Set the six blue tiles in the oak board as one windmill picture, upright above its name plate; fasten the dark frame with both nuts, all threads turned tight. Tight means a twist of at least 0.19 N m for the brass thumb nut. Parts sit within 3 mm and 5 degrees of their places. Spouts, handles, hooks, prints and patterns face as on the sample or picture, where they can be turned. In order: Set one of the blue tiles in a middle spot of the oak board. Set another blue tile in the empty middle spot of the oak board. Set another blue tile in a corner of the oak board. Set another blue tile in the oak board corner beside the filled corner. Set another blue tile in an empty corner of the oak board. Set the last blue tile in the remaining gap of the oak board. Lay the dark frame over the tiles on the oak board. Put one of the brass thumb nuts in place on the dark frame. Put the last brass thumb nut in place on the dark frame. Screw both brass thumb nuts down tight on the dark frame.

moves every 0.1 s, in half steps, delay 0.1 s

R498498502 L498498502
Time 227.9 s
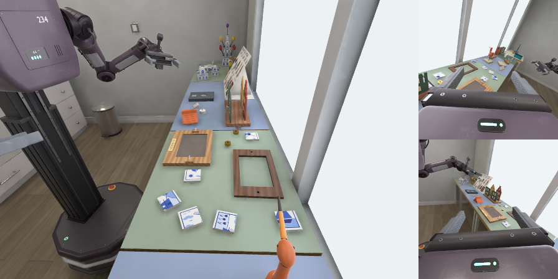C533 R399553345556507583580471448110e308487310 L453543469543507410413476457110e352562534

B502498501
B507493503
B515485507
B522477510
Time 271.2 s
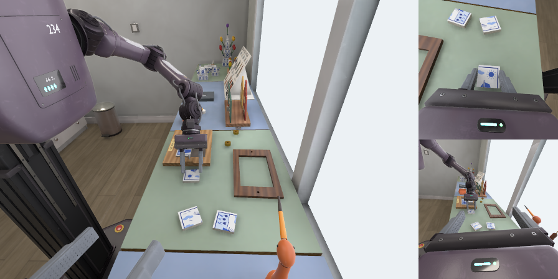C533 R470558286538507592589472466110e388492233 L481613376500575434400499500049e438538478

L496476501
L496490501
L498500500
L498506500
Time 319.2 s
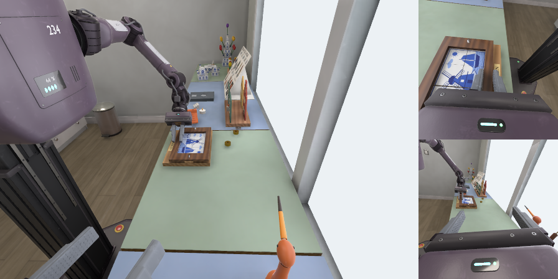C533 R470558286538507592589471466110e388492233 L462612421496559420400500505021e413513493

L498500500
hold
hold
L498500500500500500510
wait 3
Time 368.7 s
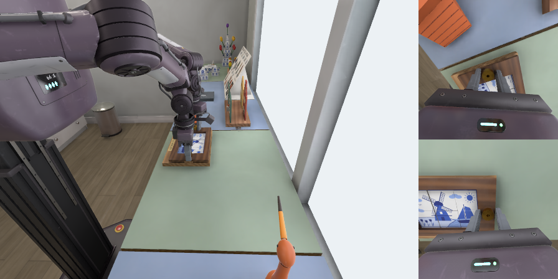C533 R477612396500600500513500401034e468506332 L480612449500600500592500461034e426513490

R498498498500394500500e499504504 L498498498500394500500
R498498498500394500500e501502504 L496498499500394500500
R500498498502394500500e502502500 L498498498500394500500
R498500498500394500500e501508504 L498498498500394500500
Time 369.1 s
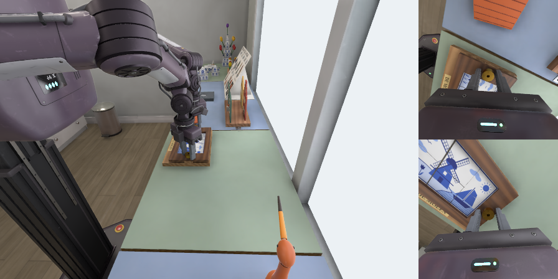C533 R477612396500600500581500442034e468506331 L479612449500600500591500541034e426513490

R498500498500394500500e499506504 L500498498500394500500
R498498498500394500500e499496506 L498498498500394500500
R498498498500396500500e499498506 L498498498500394500500
R496498499500396500500e499496506 L498498498500396500500
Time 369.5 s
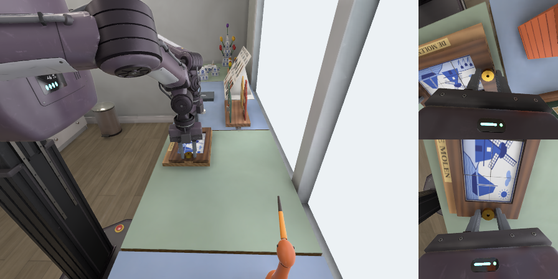C533 R477612396500600500600500509034e468507331 L479612449500600500542500591034e426514490

R498498498500394500500e499496506 L499498496500396500500
R498498498500394500500 L497498496500394500500
R498498498500400500484e496484511 L498498498500398500484
R497498496500426500500 L498498500500424500500
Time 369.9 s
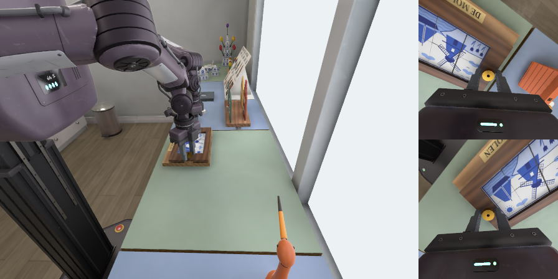C533 R476612396500600500554500584034e467504333 L479612448500600500455500589034e426514490

R497498496500458500500e502502500 L498498498500458500500
R498500498500492500500e503522495 L498498498500496500500
R498500498500524500500 L498498498500530500500
R497500496500556500500 L498498498500566500500
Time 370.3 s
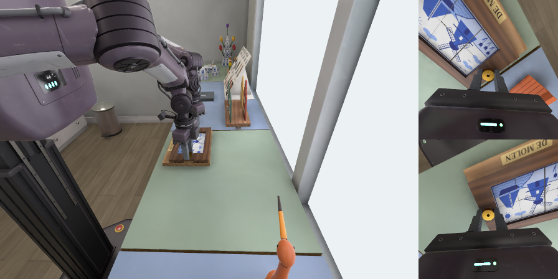C533 R476612396500600500531500595027e467505332 L479612449500600500434500575026e426514490

R498500498500580500500 L498498498500596500500
R498500498502590500500 L498498498500606500500e508492499
R497500496502592500490 L498500500502608500500
R499500496500592500500 L498500500502608500500
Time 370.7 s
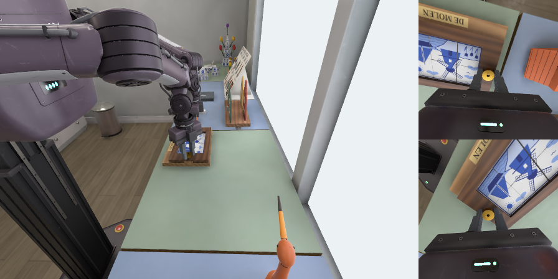C533 R476612396500600500575500566026e468510330 L479612449500600500493500600026e426514490

R500500498500592500500e499526496 L498500500500608500500
R498500498500592500500 L498500500500608500500
R500500498500592500500 L498500500500608500500
R500500500500592500500 L498500500500608500500
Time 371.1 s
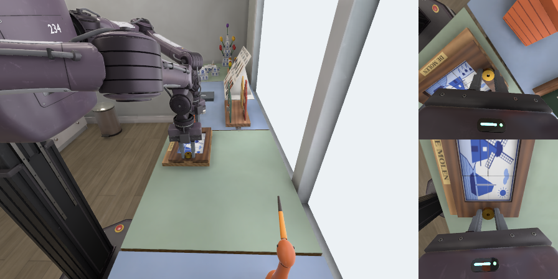C533 R476612396500600500600500494027e468516328 L480612449500600500576500565026e426514490

R500500498500586500500 L498500500502600500500
R500500498500552500500 L498500498502564500500
R500500498500518500500 L499498496500524500500
L497498496
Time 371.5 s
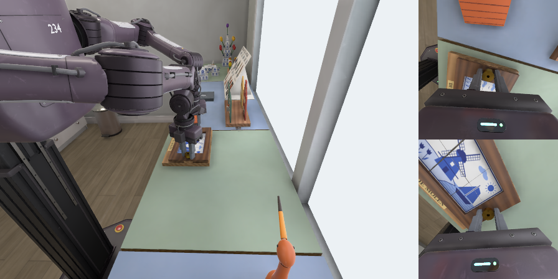C533 R476612396499600500586500448027e468521327 L480612449500600500599500513027e426514490

hold
L498498498500508500500
R500498498500506498500 L497498496500540500500e506492499
R500498498500512498500 L498498498500576500500
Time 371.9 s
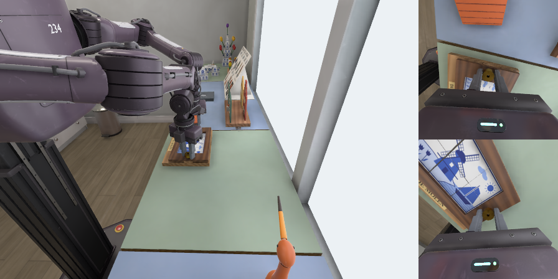C533 R476612396500600500585500447026e468521327 L480612449500600500600500506027e426514490

R500498498500514500500 L498498498500592500500
R500498498500514500500e499494506 L497498496500596500500
R499498496500516500500 L497498496500598500500
R499498496500514500500e500488502 L498498498500596500500
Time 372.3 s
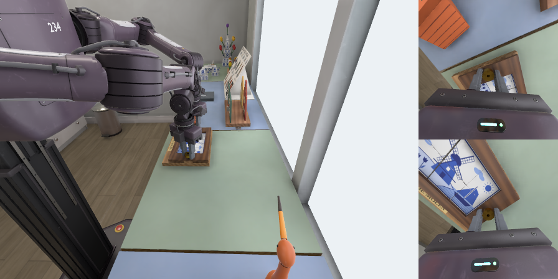C533 R476612396500600500580500440027e468520327 L480612449500600500580500441027e427513490

R500498498500514498500 L498498498500596500500
R500498498500514498500 L498498498500596500500
R500498498500514500500 L498498498500596498500
R499498496500512500500 L500498498500590498500
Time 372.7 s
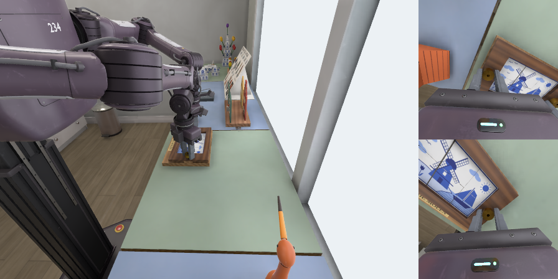C533 R476612396500600500573500432027e468519327 L480612449500600500521500402028e427513490

L500498498500556500500
hold
R500498498500502500500 L498498498
hold
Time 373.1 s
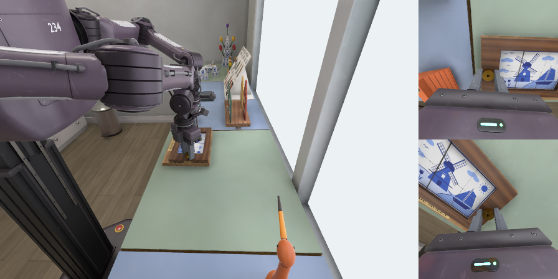C533 R476612396500600500570500429026e468520327 L480612449500600500488500401026e427513490

hold
R499500496500542498500 L498498498500508500500
R499500496500582498500e498504502 L498498498500512500500
R499500496500596500500e499494506 L498498498500514500500
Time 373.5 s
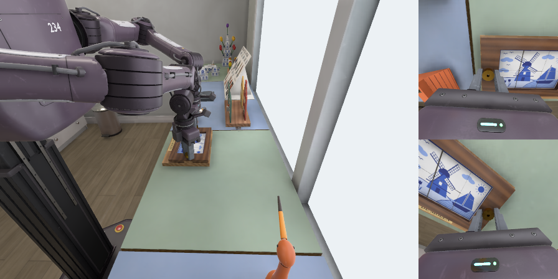C533 R476612396500600500553500415027e468521327 L480612449500600500485500401026e427513490

R499498496500600500500e500498500 L498498498500516500500
R497498496500600500500e500500502 L498498498500516500500e504498497
R497498496500598500500e499502504 L498498498500514500500
R499500496500600500500e499498506 L498498498502514500500
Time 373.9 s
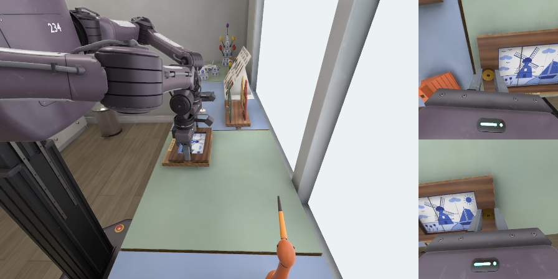C533 R477612396500600500481500402027e468520326 L480612449500600499475499403027e427512490

R498500498500598500500 L498498500502514500500
R496498499500598500500e499502506 L498498498500514500500
R496498501500592500500 L498498498500514500500
R498498500500556500500
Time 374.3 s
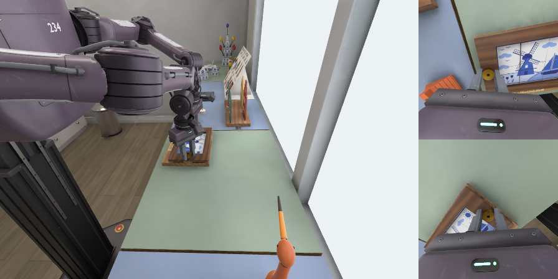C533 R477612395500600500419500441027e468520326 L480612449500600500466500406027e427512490

R500498500500520500500
hold
hold
R500498500502530498500e501484506 L498498498500528500500
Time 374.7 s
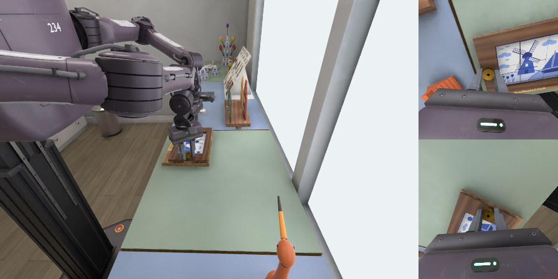C533 R476612396500600499411499454026e468522326 L480612449500600500464500407027e427512490

R500498500502552498500 L497498496500552500500
R500498500500536500500 L499498496500536498500
R500498500500514500500 L499498496498512500500
hold
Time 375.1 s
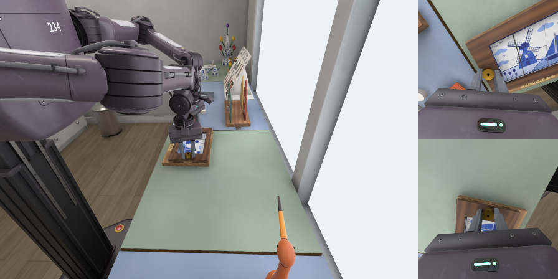C533 R476612396500600499403500477027e468520327 L480612449500600500443500418026e427512490

L497498496
R500498498502506500500 L497498496500502500500
R500498498502544500500e500498502 L497498496500508500500
R500498498500586500500e499498504 L497498496500514500500
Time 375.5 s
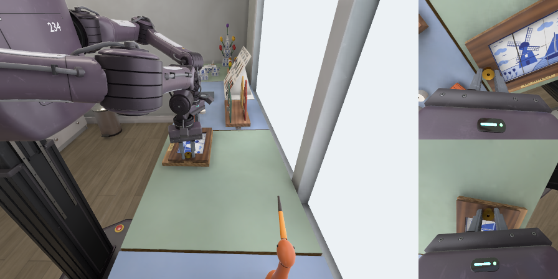C533 R476612396500600500401500485026e468521326 L480612449500600500441500419026e427512490

R500498500500604500500e499496506 L497498496500516500500
R500500500500608498500e498498502 L497498496500518500500
R500500498500608498500e498500502 L497498496500518500500
R500500498500608500500 L495498497500518500500
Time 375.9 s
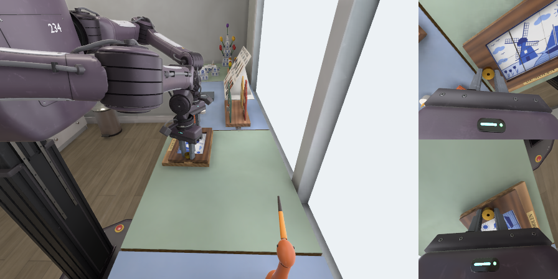C533 R476612396500600500418500558027e468520327 L480612449500600500433500426026e427512490

R500498498500608500500 L495498497500518500500
R497498496500600500500 L495498497500516500500
R498498498500564500500 L496498499500510500500
hold
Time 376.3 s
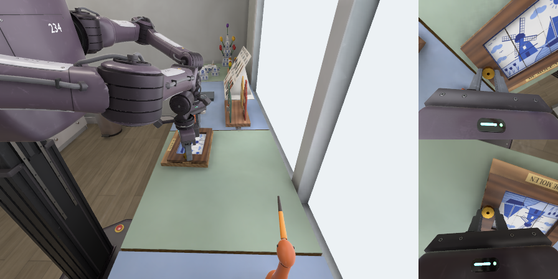C533 R477612396499600500480500598027e468525326 L480612449500600500425500434027e427512490

hold
L498498498
L498498498500506500500
L498498498500528500500
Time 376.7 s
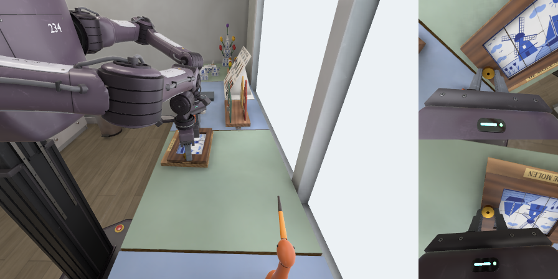C533 R477612396500600499484500599026e467525326 L480612449500600500424500435027e427512490

L498498498500548500500
L497498496500536500500
L495498497500514500500
hold
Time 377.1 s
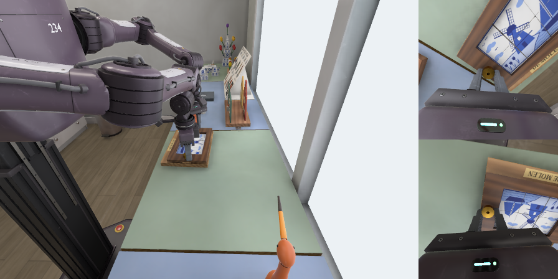C533 R477612396499600499484500599026e467525326 L480612449500600500411500455026e427512490

hold
L497498496500532500500
L497498496500562500500e508492499
L495498497500574500500
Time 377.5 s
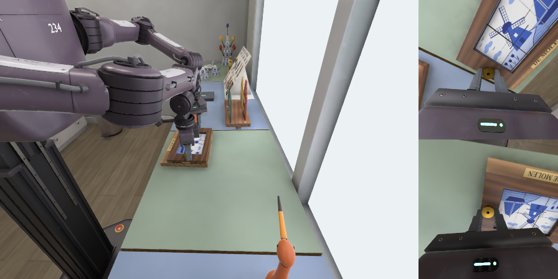C533 R477612396499600499484501599026e467525326 L480612449500600500405500470027e427512490

L495498497500576502500
L493498497500576502500
L495498497500570500500
L496498499500544500500
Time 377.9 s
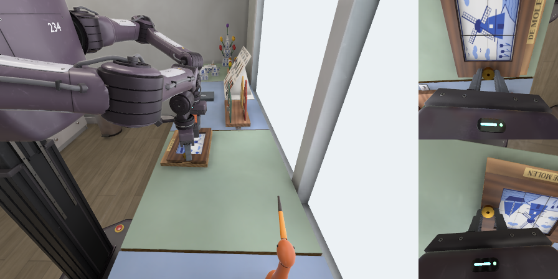C533 R476612396499600500484500599026e467525326 L480612449500600500403500525027e427511490

hold
hold
hold
R498498498502486498510 L498498498500496500510
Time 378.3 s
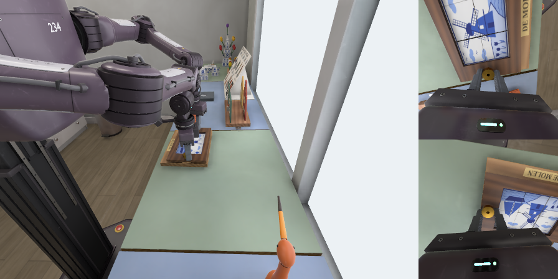C533 R476612396499600500484500599026e467525326 L480612449500600500407500537027e427511490

R498498498502466498508e503486504 L498498498500492500507
R497500496500434500500 L500498498500482500500
R497500496500406500500 L500498500500474500500
R497498496500396500500 L498498498500472500500
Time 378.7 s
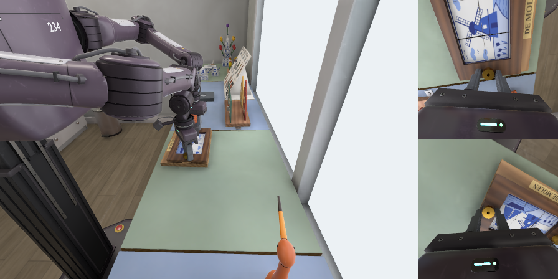C533 R476612396500600500449500586036e468523326 L479612449500600500404500528034e427511490

R498498498500396500500e502468512 L498498498500470500500
R500498498500394500500 L498498498500470500500
R499498496500394500500 L500498498502472500500
R501498496500396498500 L500498498502472500500
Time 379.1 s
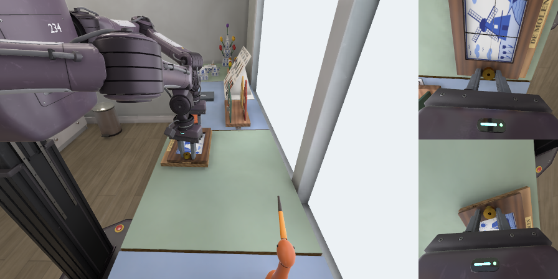C533 R476612396500600500403500522034e468516328 L479612449500600500400500505034e427512490

R499498496500396498500e497464519 L500498498500472500500
R499498496500396500500 L498498498500472500500
R500498498500396500500 L498498498500472500500
R500498500500396500500e497482515 L498498498500472500500
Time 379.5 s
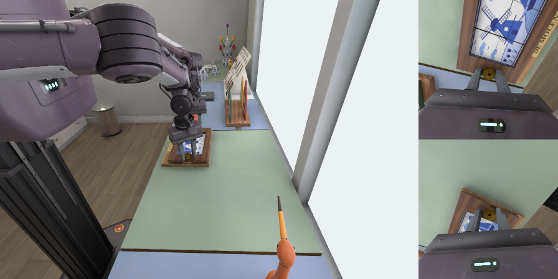C533 R476612396500600500411500454034e468509330 L480612449500600500401500486034e427512490

R500498500500394500500e499500504 L498498498500472500500e502500498
R500498498500396498500e500508502 L498498498500472500500
R498498498500396500500e499504504 L500498498500472500500
R498498498500394500500e501500504 L498498498500472500500
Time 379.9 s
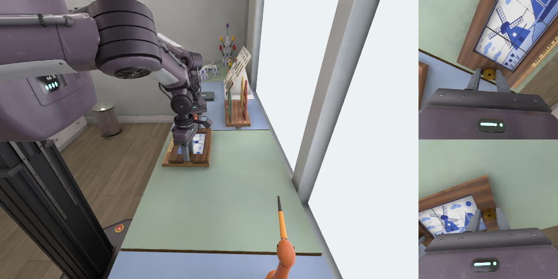C533 R477612396500600500481500402034e468507331 L480612449499600500407499462034e427512490

R498498498502400500484e500504500 L498498498500472500485e502494502
R498500498502426500500 L498498498500470500500
R498500498500460500500 L500498498502472500500
R498498500500496500500 L498498498502488500500
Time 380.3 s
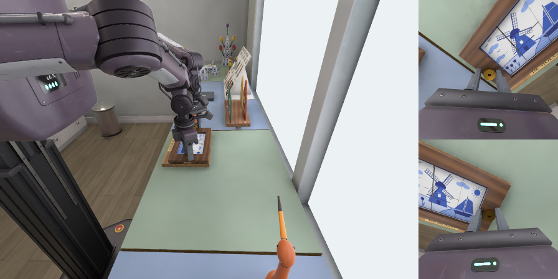C533 R477612396500600500544500410027e468507331 L480612449499600500418499442034e427512490

R498498500500528500500 L498498498500506498500
R498498498500564500500 L498498500500520500500
R497498496500594500500 L498498498500530500500
R497498496502606500500 L498498498500534500500
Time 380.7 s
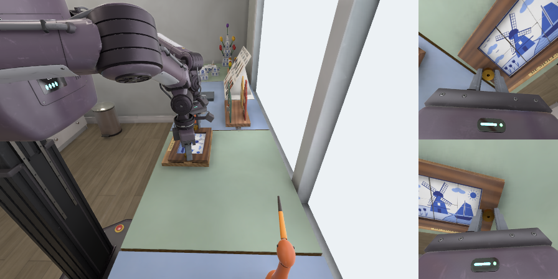C533 R477612396500600500513500401027e468509331 L480612449500600500415500448027e427512490

R498500498500606500500 L498498498500534500490
R498500498500608500500 L496498499500534500500
R498500500500608498500 L495498497500536500500
R498500502500606498500 L495498495500536500500
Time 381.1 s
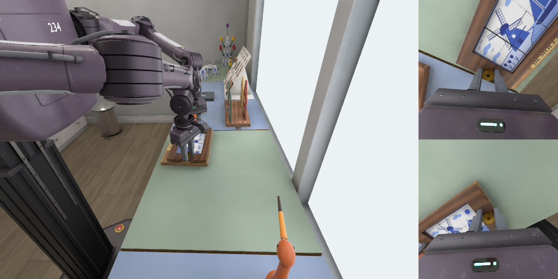C533 R476612395500600500437500422026e468517327 L480612449500600500404500471027e427512490

R499500504502600500500e498510500 L495498495498534500500
R497500507502562500500 L496498491498522500500
R498498511502522500500
R498498513504504499500
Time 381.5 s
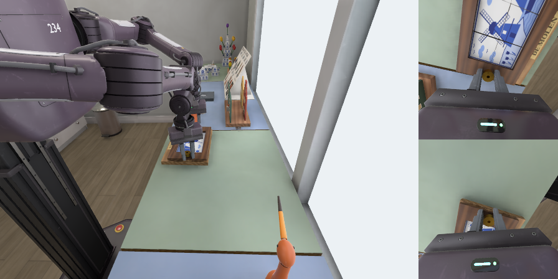C533 R476612394500600498405499469022e468520326 L480612450500600501401500489027e427512490

hold
R498498513504500499495
R498498513504506499500
R498498513504538499500e497506505 L498498488496506501500
R498498513506572499500e499500504 L498498488496512501500
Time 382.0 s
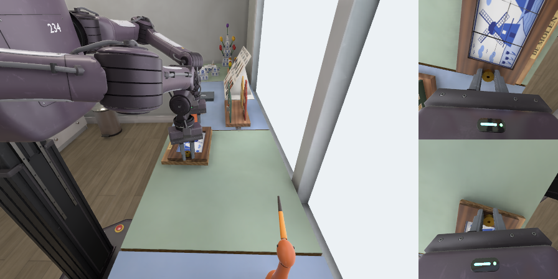C533 R476612394500600498404499472022e468520326 L480612450500600502401500489027e427512490

R498498513506586499500e499502504 L497498486496512501500
R497498515504588499500e498498509 L497498484496512501500
R496498513504568499500e498500511 L497498484496510501500
R498498511504532497500e499500504
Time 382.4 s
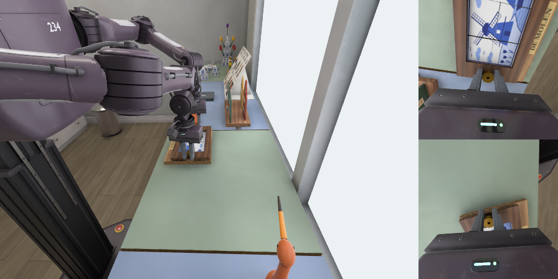C533 R477612394500600498403500523018e468520326 L480612450500600502400500497026e427512490

hold
R499498508504500499500
hold
R498498498500500500500 L498498498500500500500
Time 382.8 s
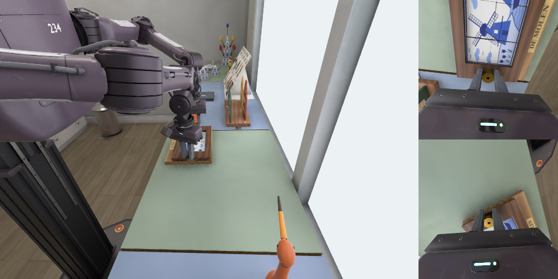C533 R476612394500600498411501545018e468520326 L480612450500600501400500500026e427512490

hold
hold
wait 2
R498498498502500500518 L500498498500500500510
L500498498500500500509
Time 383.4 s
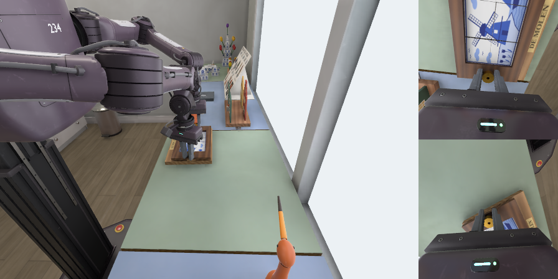C533 R476612394500600498411501545017e468520326 L480612450500600501400500501026e427512490

hold
hold
hold
L498498498
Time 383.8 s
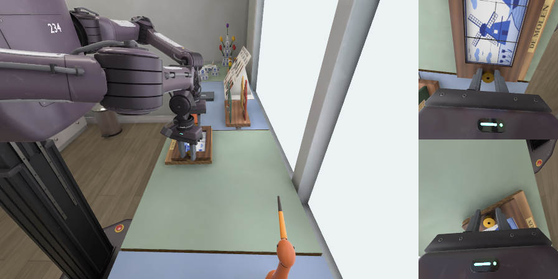C533 R476612394500600499411500545035e468520326 L480612450500600501400500501034e427512490

hold
hold
hold
R500498502
R503498506500502500500 L498498500
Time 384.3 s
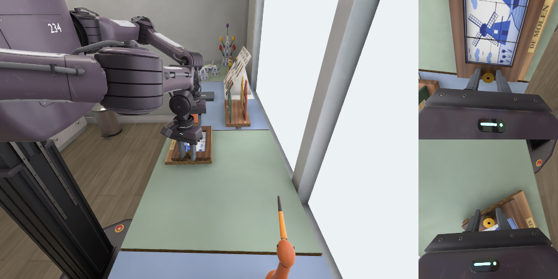C533 R476612394500600499411500545035e468520326 L480612450500600501400500501035e427512490

R505498513502506500500 L499496504500502500500
R507496517502510500500 L499496506498502498500
R507496515502508498500 L499496504498502498500
R504496511502504498500
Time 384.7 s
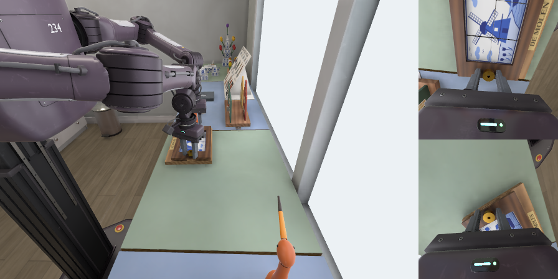C533 R478612398500600500413500550035e468520328 L480612451500600500400500502035e426512490

R503496504502502500500 L498496498
R500498500
hold
R498498498500500500482 L498498500500500500482
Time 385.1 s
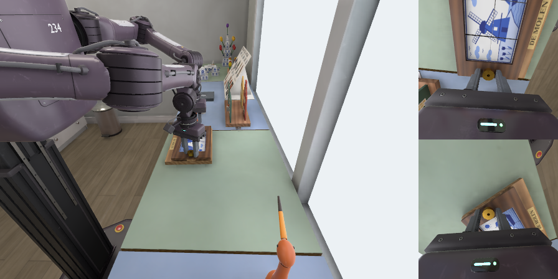C533 R479612399500600500414500551035e467520329 L480611451500600500400500502035e425512490

hold
R498498498
hold
hold
